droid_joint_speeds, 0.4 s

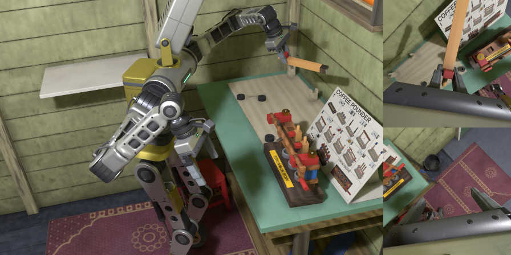R joints 151 98 -107 112 -88 109 -165, 335 -471 422, 42 0 -91, 0 -100 0, 110. L joints 110 63 -81 113 -94 101 25, 447 297 404, 39 12 -91, -33 -91 -26, 23. Torso joints 461. Base. Camera 622 -1301 1162, -30 77 -57, 95 32 -7

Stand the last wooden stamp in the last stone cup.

[0.00, 0.01, 0.00, 0.01, 0.00, 0.00, 0.00, 0.00, 0.14, -0.46, -0.05, -0.24, -0.07, 0.03, -0.81, 1.00, 0.002, 0.000, 0.000, 0.000]
